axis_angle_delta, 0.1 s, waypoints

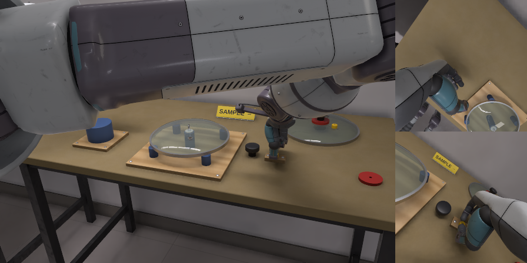R 743 -458 17, -1 0 -100, 100 -3 -1, 2, tips 24 41 133, 27 73 135, 8 53 89. L 811 69 153, -22 -79 -57, -15 -55 82, 43, tips 21 -27 153, 30 -89 155, 6 -90 154. Camera -171 -568 525, 85 33 -42, 34 -94 -5

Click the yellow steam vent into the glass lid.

right position: 0.0 0.1 1.5; rotation: 0.86 0.21 0.46 0.2; gripper: 0.1; thumb: 0.0 0.3 -0.1; index: 0.0 -0.3 -0.1; middle: 0.0 0.0 -0.4
left position: 0.0 0.0 0.0; rotation: 0.91 0.14 0.38 0.4; gripper: 4.2; thumb: 0.0 0.0 0.0; index: 0.0 0.0 0.0; middle: 0.0 -0.1 0.0
